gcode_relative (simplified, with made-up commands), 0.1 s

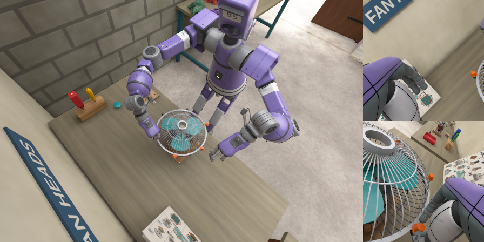R 578 7 197, -1 2 -100, 9 100 2, 8, tips 16 30 124, 16 63 125, 7 44 65, -11 42 58. L 478 320 359, 10 -3 -99, -96 25 -10, 64, tips 15 -7 124, 24 -86 125, 7 -87 125, -10 -40 66. Base. Camera 806 340 1040, -41 -30 -86, -70 71 8

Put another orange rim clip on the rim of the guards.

T1 G91 G1 X0.0 Y0.0 Z0.0 A0.0 B0.0 C0.0 S8.7
T1 M100 (middle) 0.0 -0.4 4.1
T1 M100 (ring) 1.0 -1.0 2.6
T2 G91 G1 X0.0 Y0.0 Z0.0 A0.0 B0.0 C0.0 S64.7
